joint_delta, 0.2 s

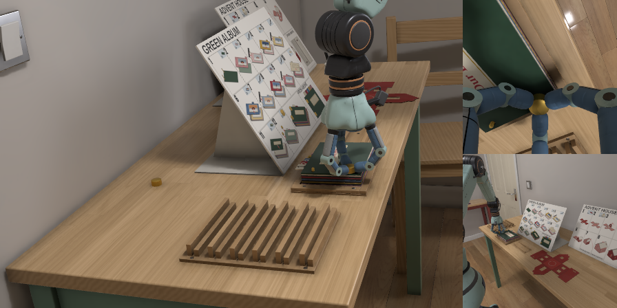R joints -47 37 98 -11 39 -64, 336 384 34, 1 0 -100, -49 87 0, 15, tips 0 -16 131, 13 7 131, -14 8 131. Torso joints 243. Base. Camera 107 1459 503, 36 -86 -35, -93 -35 -11

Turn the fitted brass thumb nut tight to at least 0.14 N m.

R502497503505499790485t500512492i484491487m517489486 B500500500
